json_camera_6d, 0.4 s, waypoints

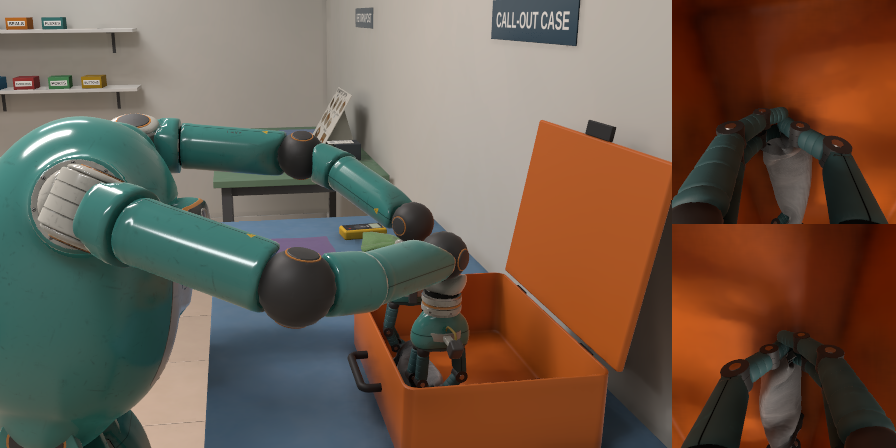R 158 272 1160, 0 96 27, -97 6 -22, 0, tips 0 -3 146, 12 1 147, -12 9 147. L 132 224 1346, 0 96 27, 100 0 1, 0, tips 0 2 142, 12 -3 145, -12 -9 146. Base. Camera 1419, -1 -96 -27
{"right": {"position": [0.158, 0.272, 1.160], "rotation": [0.225, 0.261, -0.939, -0.974, 0.057, -0.218], "gripper": 0.000, "thumb": [0.000, -0.003, 0.146], "index": [0.012, 0.001, 0.147], "middle": [-0.012, 0.009, 0.147]}, "left": {"position": [0.132, 0.224, 1.346], "rotation": [-0.011, -0.267, 0.964, 1.000, 0.000, 0.011], "gripper": 0.000, "thumb": [0.000, 0.002, 0.142], "index": [0.012, -0.003, 0.145], "middle": [-0.012, -0.009, 0.146]}, "base": [0.000, 0.000, 0.000]}

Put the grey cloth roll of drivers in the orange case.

{"right": {"position": [0.149, 0.278, 1.160], "rotation": [0.224, 0.262, -0.939, -0.973, 0.000, -0.232], "gripper": 0.000, "thumb": [0.000, 0.018, 0.134], "index": [0.012, -0.015, 0.138], "middle": [-0.012, -0.008, 0.139]}, "left": {"position": [0.123, 0.231, 1.346], "rotation": [-0.011, -0.265, 0.964, 0.998, 0.055, 0.027], "gripper": 0.000, "thumb": [0.000, -0.010, 0.136], "index": [0.012, 0.005, 0.140], "middle": [-0.012, 0.006, 0.139]}, "base": [0.000, 0.000, 0.000]}
